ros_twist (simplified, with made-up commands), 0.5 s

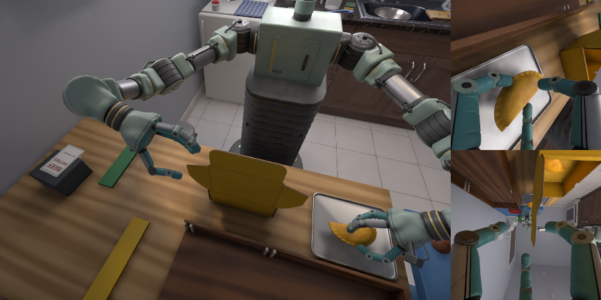R 643 -184 256, 5 88 -47, -88 25 39, 74, tips 0 -45 147, 39 22 147, -39 22 147. L 626 263 63, 8 -64 -77, 9 -76 64, 51, tips 0 30 136, 32 -14 137, -33 -15 138. Base. Camera 876 -20 630, -59 -18 -79, -29 96 0

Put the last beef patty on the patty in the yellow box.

right_twist: {linear: {x: 0.000, y: 0.000, z: 0.000}, angular: {x: 0.00, y: 0.00, z: 0.00}}
right_gripper: {position: 0.074}
right_thumb: {thumb_x: 0.000, thumb_y: 0.000, thumb_z: 0.000}
right_index: {index_x: 0.000, index_y: 0.000, index_z: 0.000}
right_middle: {middle_x: 0.000, middle_y: 0.000, middle_z: 0.000}
left_twist: {linear: {x: 0.000, y: -0.001, z: 0.005}, angular: {x: 0.00, y: 0.00, z: 0.00}}
left_gripper: {position: 0.036}
left_thumb: {thumb_x: 0.000, thumb_y: 0.000, thumb_z: 0.000}
left_index: {index_x: 0.000, index_y: 0.000, index_z: 0.000}
left_middle: {middle_x: 0.000, middle_y: 0.000, middle_z: 0.000}
cmd_vel: {linear: {x: 0.000, y: 0.000}, angular: {z: 0.000}}
